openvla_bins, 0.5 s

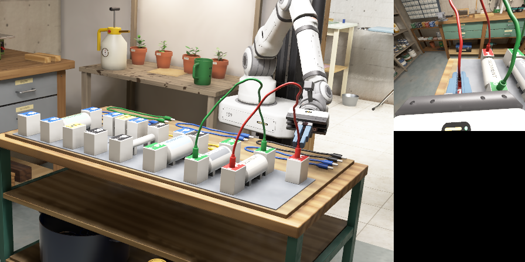R 273 30 1532, -37 61 -71, -92 -15 36, 8. Base. Camera 1424, 6 -96 -28

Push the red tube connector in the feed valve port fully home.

129 116 124 121 126 131 1 128 128 128
